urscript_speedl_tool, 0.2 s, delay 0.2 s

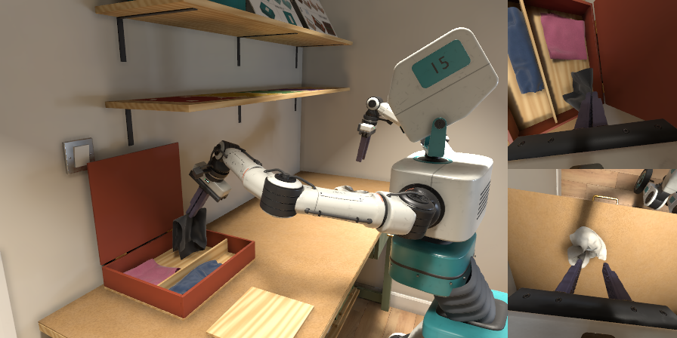R 499 375 1673, -15 98 9, -50 0 -87, 50. L -205 427 1113, -49 82 29, -71 -57 41, 3. Base. Camera 596, 0 25 97, 100 1 0

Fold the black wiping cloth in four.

speedl(in_tool([0.000, 0.000, 0.000, 0.00, 0.00, 0.00]), a=5) # right
rq_move(155) # right
speedl(in_tool([-0.001, -0.006, -0.117, 0.01, 0.01, 0.00]), a=5) # left
rq_move(247) # left
set_base([0.000, 0.000, 0.00])
